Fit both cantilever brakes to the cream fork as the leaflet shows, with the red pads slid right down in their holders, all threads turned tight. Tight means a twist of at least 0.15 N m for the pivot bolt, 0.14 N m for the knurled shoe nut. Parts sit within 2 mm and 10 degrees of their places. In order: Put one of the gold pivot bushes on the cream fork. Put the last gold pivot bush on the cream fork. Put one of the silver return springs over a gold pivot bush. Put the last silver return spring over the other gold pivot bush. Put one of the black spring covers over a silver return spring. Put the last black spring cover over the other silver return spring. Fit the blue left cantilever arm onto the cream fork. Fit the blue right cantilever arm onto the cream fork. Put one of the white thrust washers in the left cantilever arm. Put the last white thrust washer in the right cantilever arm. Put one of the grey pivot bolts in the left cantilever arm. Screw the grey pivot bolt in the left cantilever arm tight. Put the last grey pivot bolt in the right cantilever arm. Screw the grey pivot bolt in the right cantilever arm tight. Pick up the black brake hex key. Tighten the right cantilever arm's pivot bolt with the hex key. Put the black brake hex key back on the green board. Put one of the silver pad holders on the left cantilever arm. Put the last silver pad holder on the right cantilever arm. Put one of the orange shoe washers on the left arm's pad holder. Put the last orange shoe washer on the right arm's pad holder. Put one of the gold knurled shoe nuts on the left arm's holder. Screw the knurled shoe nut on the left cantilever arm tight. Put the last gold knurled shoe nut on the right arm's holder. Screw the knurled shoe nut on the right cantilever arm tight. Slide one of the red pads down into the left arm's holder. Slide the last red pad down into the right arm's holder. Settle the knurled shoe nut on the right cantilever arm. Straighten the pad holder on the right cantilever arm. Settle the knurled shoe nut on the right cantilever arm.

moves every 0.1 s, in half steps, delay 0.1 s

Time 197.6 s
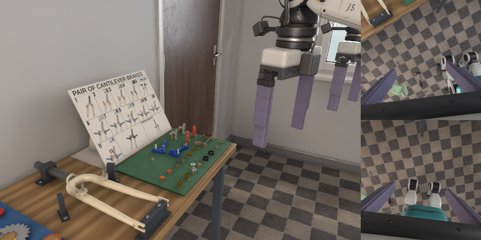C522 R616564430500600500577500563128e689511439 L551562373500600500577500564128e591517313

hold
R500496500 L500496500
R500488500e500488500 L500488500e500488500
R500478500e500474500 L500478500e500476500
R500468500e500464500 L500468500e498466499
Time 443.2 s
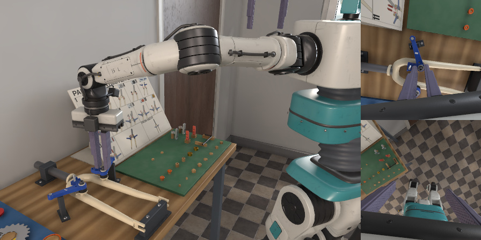C522 R581517520500600500594500534128e654465505 L444610418500600500599500488018e508521384

L500500500500394500500
L502500501500394500500
L502500501501392498500e499498502
L500500500501392498500
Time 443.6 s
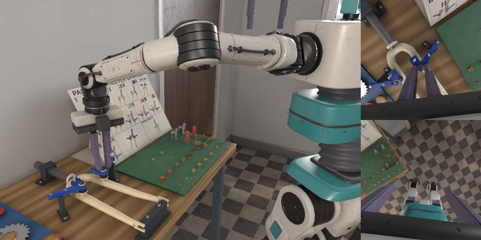C522 R581517520500600500594500534128e654465505 L444610419500600500569500573018e508519384

L500500500500394500500
L500500500500394500500
L500500500500392500500
L500500500500392500500e500500500
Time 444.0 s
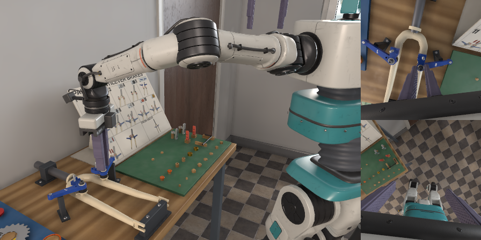C522 R581517520500600500594500534128e654465505 L444610419500600500494500600018e507517385

L500500500500394500500
L500500500500394500500
L500500500500392500500
L500500500500392500500
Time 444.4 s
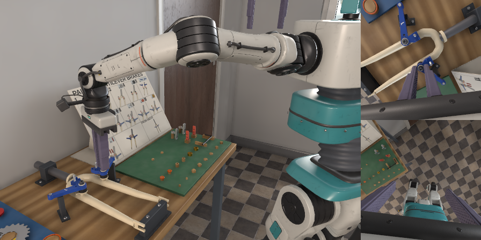C522 R581517520500600500594500534128e654464505 L444610419500600500430500571018e507517386

L500500500500394500500
L500500500502394501500
L500500500502392501500
L500500500500392500500
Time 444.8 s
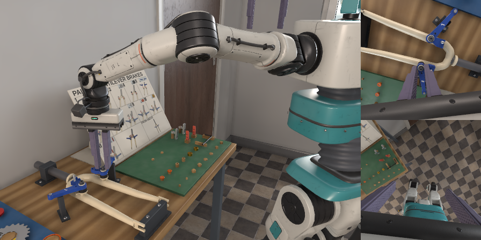C522 R581517520500600500594500534128e654464505 L444610418500600500400500497018e507515387

L500500500500394500500e499498502
L500500500500410500500
L500500500500452500500
hold
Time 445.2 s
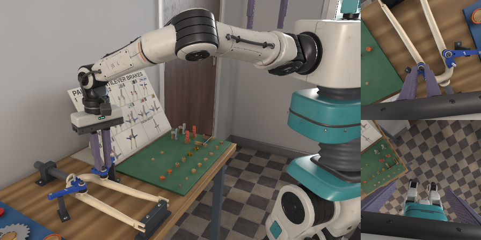C522 R581517520500600500594500534128e654464505 L444610418500600500427500431018e507514387

hold
hold
L500500500500500500500
L500500500500500500482
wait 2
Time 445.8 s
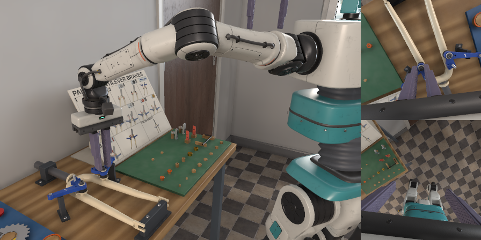C522 R581517520500600500594500534128e654464505 L444610419500600500427500431018e507514387

hold
hold
hold
L500500500500516500500
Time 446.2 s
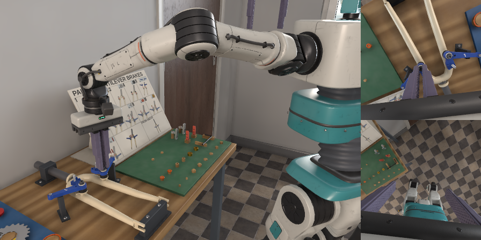C522 R581517520500600500594500534128e654464505 L444610419500600500427500431009e507514387

L500500500500558500500
L500500500500594500500
L500500500500606500500
L500500500500608500500
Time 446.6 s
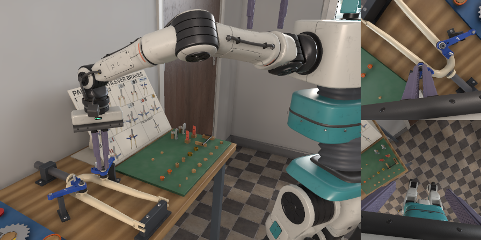C522 R581517520500600500594500534128e654464505 L444610418500600500403500475009e507514387

L502500501500608500500
L502500501500606500500
L503500500500606500500
L503500500501608498500e501512496
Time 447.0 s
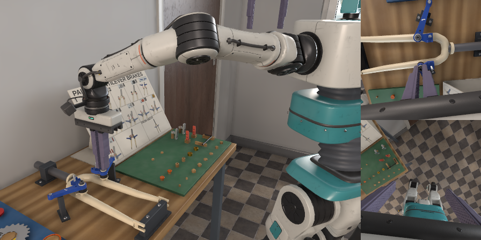C522 R581517520500600500594500534128e654464505 L444610419499600500416499554009e507516386

L503500500498608499500
L503500500498608499500
L503500500498608499500
L503500500500606500500
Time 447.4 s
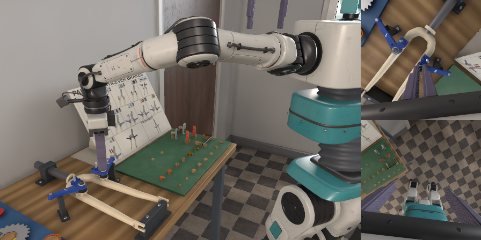C522 R581517520500600500594500534128e654465505 L444610419499600500493500600009e507518385

L503500500500606500500
L501500498498608499500
L503500500498608499500e500514497
L503500500498606499500
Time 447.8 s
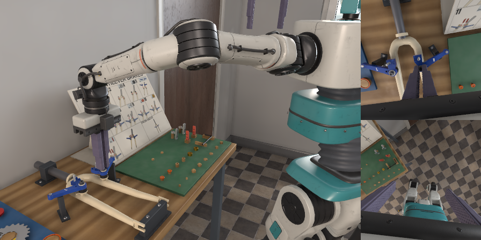C522 R581517520500600500594500534128e654465505 L444610419499600500561500580008e508518385

L501500498498606499500
L501500498498608499500
L501500498500608500500
L501500498500608500500
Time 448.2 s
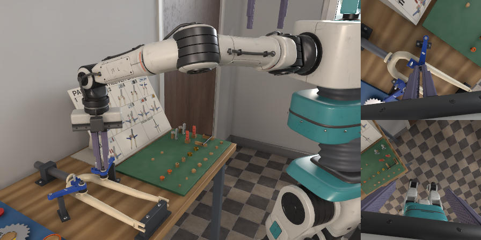C522 R581517520500600500594500534128e654465505 L444610419500600500600500499008e508521384

L501500498500608500500
L501500498500606500500
L501500498500606500500
L501500498500608500500e504508495
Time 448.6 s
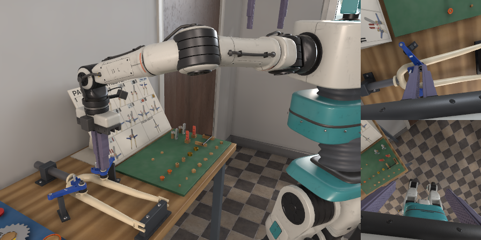C522 R581517520500600500594500534128e654465505 L444610419500600500568500426008e508521384

L501500498500608500500
L501500498500606500500
L500500500500606500500
L500500500500590500500
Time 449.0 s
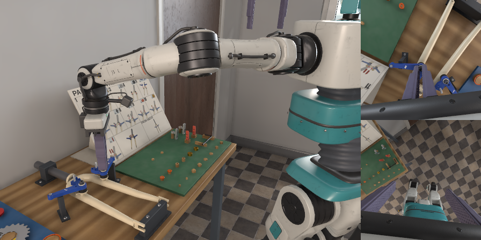C522 R581517520500600500594500534128e654465505 L444610419500600500503500400008e508522384

L500500500500548500500
L500498500500514500500
hold
hold
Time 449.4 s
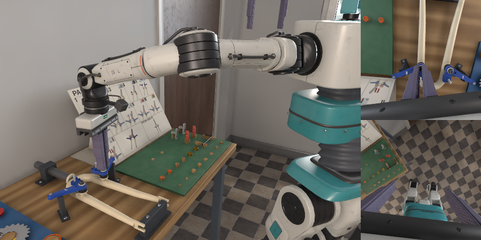C522 R581517520500600500594500534128e654465505 L444610419500600500471500404008e508523384

L500498500500500500510
hold
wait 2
L500500500500482500500
L500502500500440500500
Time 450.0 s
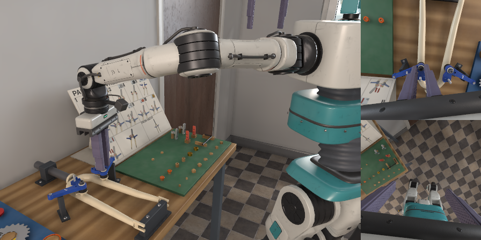C522 R581517520500600500594500534128e654465505 L444610419500600500471500404018e508523384

L500502500500406500500e501502498
L500500500500396500500
L500500500500394500500
L500500500500392500500
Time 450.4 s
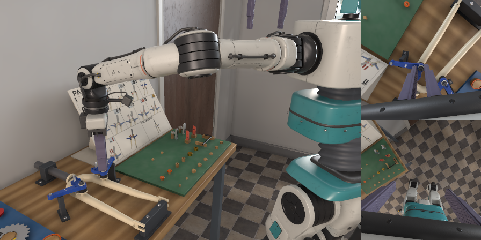C522 R581517520500600500594500534128e654464505 L444610419500600500531500405018e508523383

L500500500500392500500
L500500500500392500500
L500500500500392500500
L500500500498394499500e499502502
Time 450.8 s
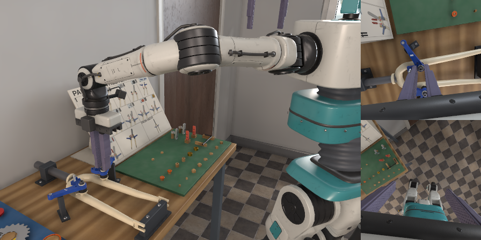C522 R581517520500600500594500534128e654464505 L444610418500600500595500468018e508520384

L500500500500394500500
L500502500500392500500
L500500500500392500500
L499500502500394500500
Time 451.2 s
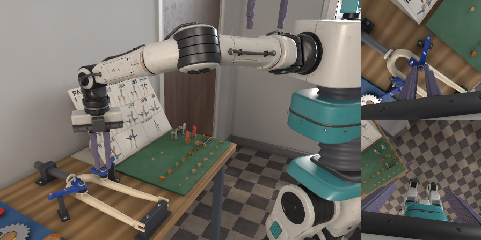C522 R581517520500600500594500534128e654464505 L444610418500600500592500538018e508520384

L500500500500394500500
L500500500500392500500
L501500498500392500500
L500500500501392498500e499502502
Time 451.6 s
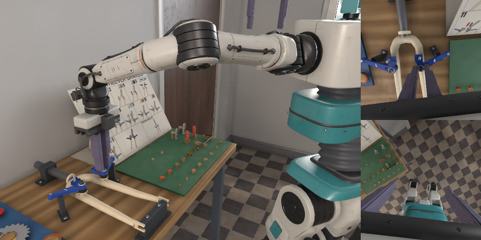C522 R581517520500600500594500534128e654464505 L444610418500600500535501594018e507518385

L500500500502392501500
L500500500500394500500
L500500500500394500500
L502502501500392500500
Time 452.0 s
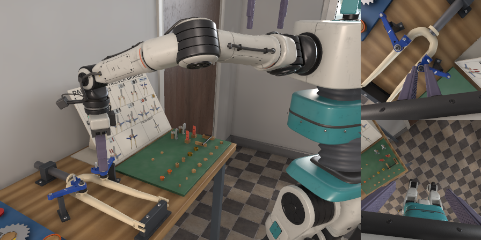C522 R581517520500600500594500534128e654465505 L444610418500600500446500584018e507517386

L500500500500392500500
L500500500500392500500
L500500500500392500500
L500500500500394500500
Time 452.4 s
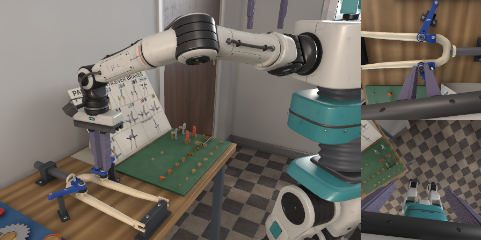C522 R581517520500600500594500534128e654465505 L444610418500600500404500527018e507516387

L500500500502394501500e501496498
L500500500502392501500
L500500500500410500500
L500500500500452500500
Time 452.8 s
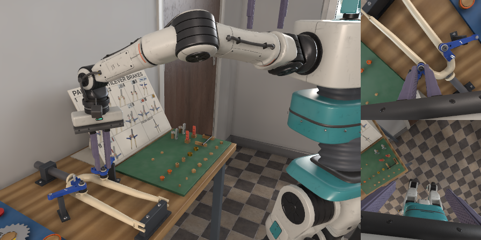C522 R581517520500600500594500534128e654464505 L444610418500600500419500441018e507514387

hold
hold
hold
hold
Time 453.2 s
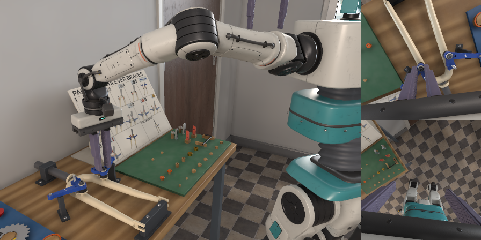C522 R581517520500600500594500534128e654464505 L444610418500600500428500431018e507514387

L500502500
hold
hold
hold
L500500500500500500482
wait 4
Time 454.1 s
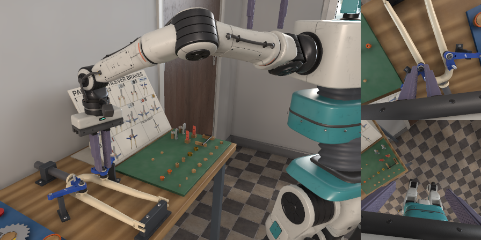C522 R581517520500600500594500534128e654464505 L444610418500600500427500431011e507514387

hold
L500500500500516500500
L500502500500558500500
L500502500500594500500
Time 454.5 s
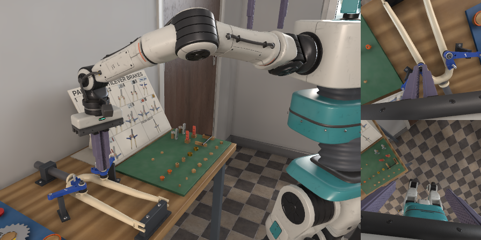C522 R581517520500600500594500534128e654464505 L444610418500600500420500440009e507514387

L500500500500606500500
L502500501500606500500
L502500501500606500500
L502500501498608499500e501514496
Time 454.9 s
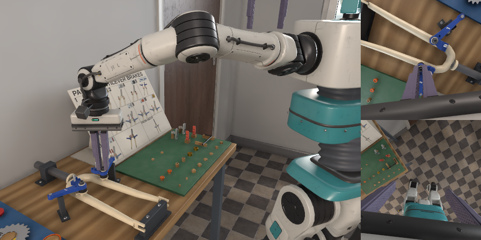C522 R581517520500600500594500534128e654464505 L444610418500600500401500515009e507515386

L502500501498608499500
L502500501500606500500
L502500501501606498500
L503500500501608498500
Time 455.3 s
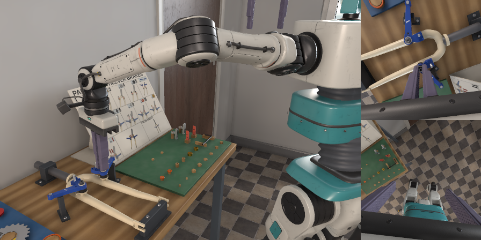C522 R581517520500600500594500534128e654465505 L444610418499600500436500577009e507517386

L503500500500608500500
L503500500498608499500
L503500500498606499500
L503500500498606499500
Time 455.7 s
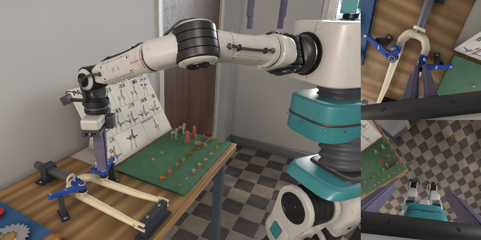C522 R581517520500600500594500534128e654465505 L444610419500600500513500599009e507518385

L504500498500608500500e502512494
L504500498500608500500
L504500498498606499500
L502500497498606499500
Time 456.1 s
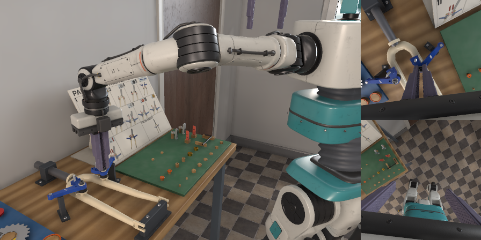C522 R581517520500600500594500534128e654465505 L444611419500600501581500558009e508520384

L502500497500608500500
L502500497500608500500
L502500497498606499500
L501500498497606500500
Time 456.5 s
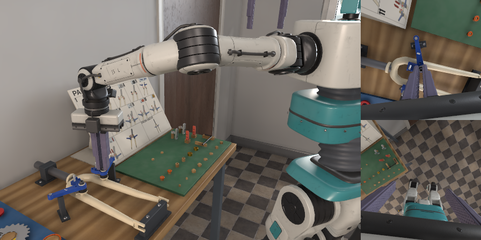C522 R581517520500600500594500534128e654465505 L444611419500600501595500470009e508521384

L500500497500606500500
L500500497500608500500e504508495
L500500497500608500500
L500500497500606500500
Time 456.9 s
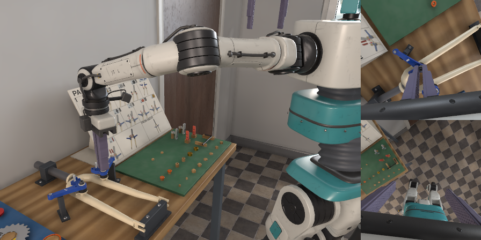C522 R581517520500600500594500534128e654465505 L444611419500600500552500415009e508522384

L498500499500606500500
L498500499500590500500
L498500499500548500500
hold
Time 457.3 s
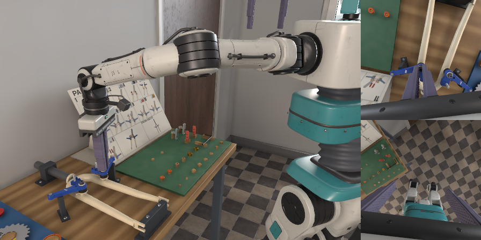C522 R581517520500600500594500534128e654465505 L444611419501600500478500402009e508523384

hold
L500500500500500503510
L500500500500500503509
hold
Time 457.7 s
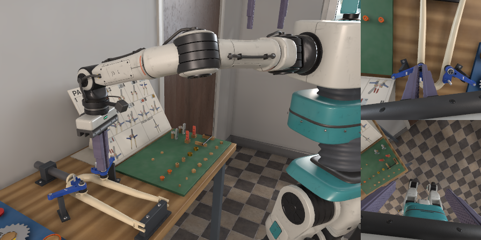C522 R581517520500600500594500534128e654465505 L444611419500600500472500404009e508523383

hold
L500500500498496499500
L500500500500464500500
L499500502500422500500e500504500
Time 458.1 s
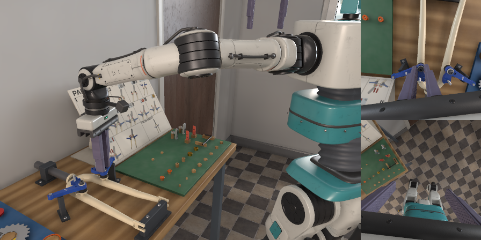C522 R581517520500600500594500534128e654465505 L444611418500600500473500404018e508523383

L500500500501400498500
L500500500500396500500
L500500500500396500500
L500500500500396500500
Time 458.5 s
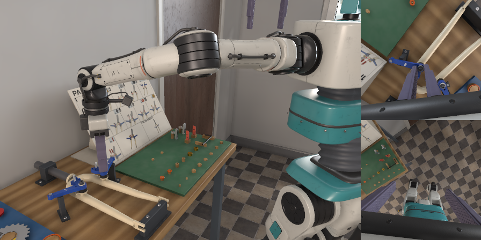C522 R581517520500600500594500534128e654465505 L444611418500600500540500408018e508523384

L500500500500396500500
L500500500500396500500
L500500500500396500500
L500500500500396500500e501502498
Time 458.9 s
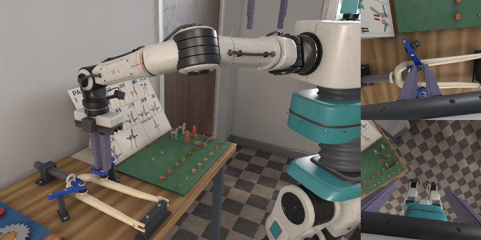C522 R581517520500600500594500534128e654465505 L444611418500600500597500474018e508520384

L500500500500396500500
L500500500500396500500
L500500500500396500500
L500500503500396500500
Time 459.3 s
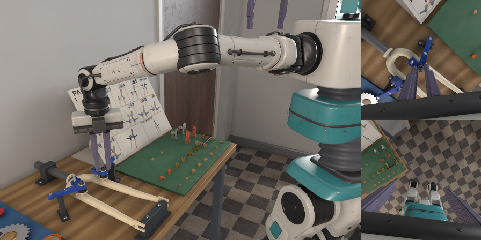C522 R581517520500600500594500534128e654465505 L444611418500600500590500543018e508520384

L500500500500396500500
L500500500500396500500
L500500500500396500500
L500500500500396500500
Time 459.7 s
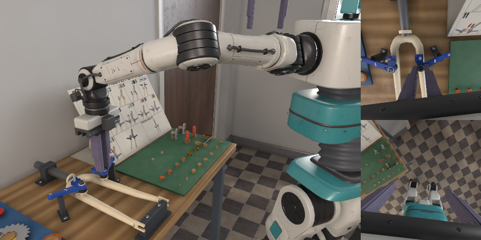C522 R581517520500600500594500534128e654465505 L444611418500600500533500595018e507519385

L500500500500396500500e500500500
L500500500500400500500
L500500500500432500500
L500500500502474501500
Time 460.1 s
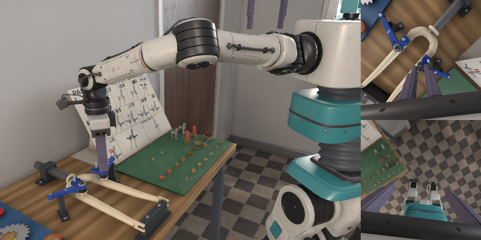C522 R581517520500600500594500534128e654464505 L444611419500600499456500590018e507518386

hold
L500500500500500500500
hold
L500500500500500500482
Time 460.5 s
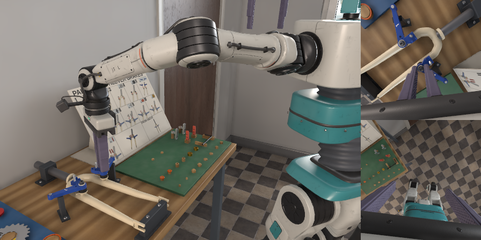C522 R581517520500600500594500534128e654464505 L444611419500600500446500584018e507518385

hold
hold
hold
hold
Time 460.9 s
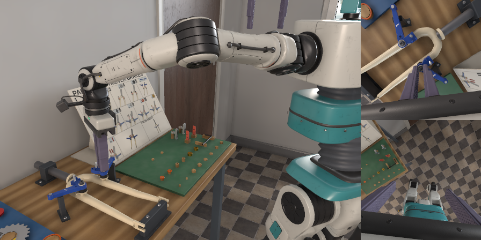C522 R581517520500600500594500534128e654464505 L444611419500600500446500584009e507518385

hold
L500500500500504500500
L500500500500538500500
L500500500500584500500
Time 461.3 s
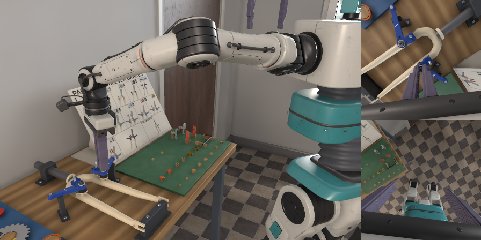C522 R581517520500600500594500534128e654464505 L444611419500600500450500587009e507518385

L500500500500608500500
L500500500498612499500
L500500500498612499500
L500500500500612500500
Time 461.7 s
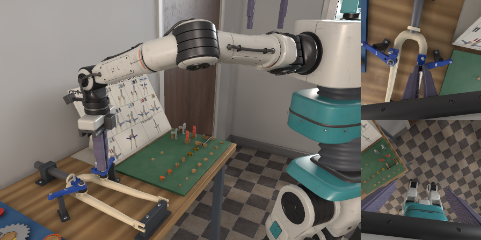C522 R581517520500600500594500534128e654464505 L444611419500600500538500592008e507519385

L500500500502614501500e502512494
L500500500500614500500
L500500500500612500500
L500500500500612500500
